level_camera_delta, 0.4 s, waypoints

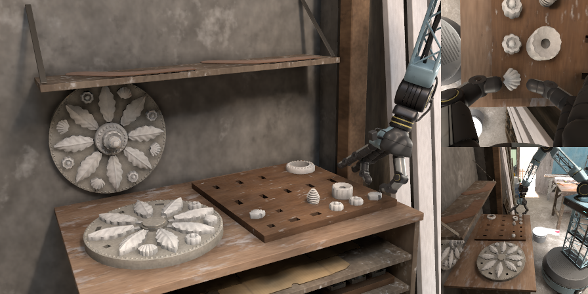R 419 486 1269, -37 93 -7, -41 -10 91, 39, tips 0 -33 158, 30 125 157, 0 30 160, -30 125 157. Base. Camera 541, -1 27 96, 100 5 0

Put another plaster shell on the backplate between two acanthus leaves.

R499522500500501499500t500500500i500499501m500500500r500500500 B500500500
